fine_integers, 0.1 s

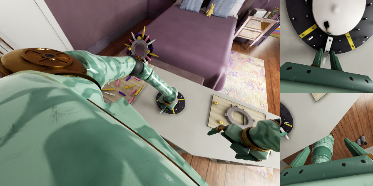R 382 -154 257, 0 0 -100, 0 -100 0, 110. L 427 164 28, 0 0 -100, 12 -99 0, 24. Base. Head 48 57. Camera 81 52 737, 36 40 -84, 74 -67 0
38183,-15411,25668,31410,10,-31,11000,42738,16429,2796,-31336,-1884,1,2422,0,0,0,8354,9958

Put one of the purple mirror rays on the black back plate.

38145,-15388,25693,31409,8,-19,11000,42538,16911,5551,-31298,-2431,9,2422,-5,-4,1,8348,9957
